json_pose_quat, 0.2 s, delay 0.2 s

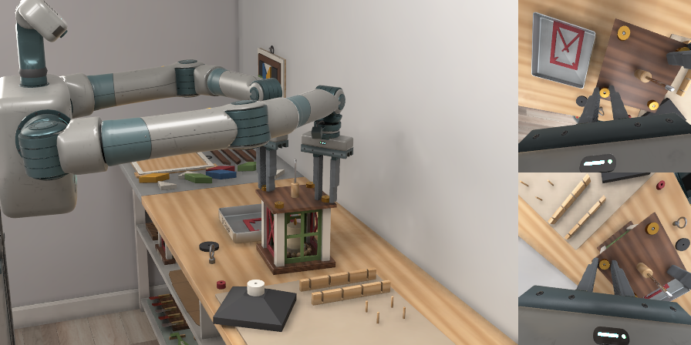R 769 -76 198, 0 0 -100, -69 73 0, 31. L 642 52 199, 0 0 -100, 42 -91 0, 23. Base. Camera 89 -1940 918, 25 92 -31, 97 -26 -1
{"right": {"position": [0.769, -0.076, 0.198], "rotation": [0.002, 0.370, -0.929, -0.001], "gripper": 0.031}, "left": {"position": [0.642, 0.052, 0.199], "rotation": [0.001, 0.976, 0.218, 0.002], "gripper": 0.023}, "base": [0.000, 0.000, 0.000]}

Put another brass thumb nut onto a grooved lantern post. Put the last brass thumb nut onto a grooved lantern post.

{"right": {"position": [0.768, -0.076, 0.198], "rotation": [0.003, 0.736, -0.677, 0.000]}, "left": {"position": [0.642, 0.053, 0.200], "rotation": [0.000, 0.976, 0.218, 0.001], "gripper": 0.000}}
